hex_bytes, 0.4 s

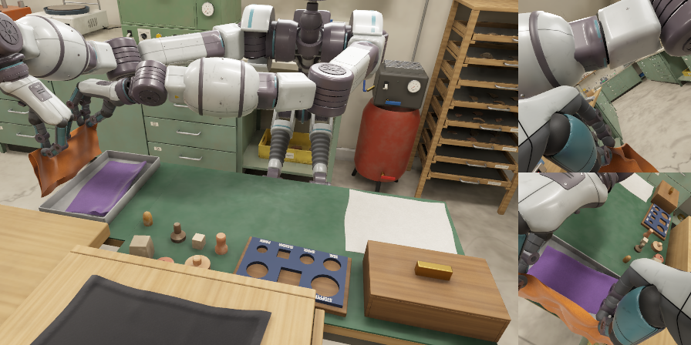R -488 416 769, -34 94 9, 91 35 -21, 0, tips 20 56 151, 29 68 154, 6 65 152. L -453 419 923, -51 86 10, 83 52 -20, 0, tips 21 -53 151, 33 -68 153, 6 -68 153. Camera 576, 1 53 85, 100 -3 0

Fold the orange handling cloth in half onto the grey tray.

7FD82782B800800800FF68008008008008008008008008007F982B826800800800FFF800800800800800800800800800
